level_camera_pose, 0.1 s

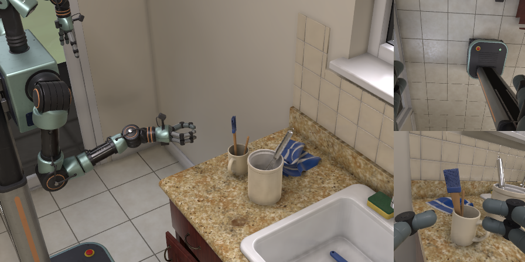R -65 1165 1651, 100 -2 5, 4 -18 -98, 49, tips 0 -33 131, 12 33 132, -12 33 132. L -589 1023 2100, 0 100 0, 51 0 -86, 126, tips 0 75 145, 12 -74 147, -12 -74 147. Camera 1339, -3 58 82, 100 5 0
R484791663600498505504482402049t500500500i500500500m500500500 L353756775500600500551500414126t500500500i500500500m500500500

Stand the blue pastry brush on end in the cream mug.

R483791663600497505504482402050
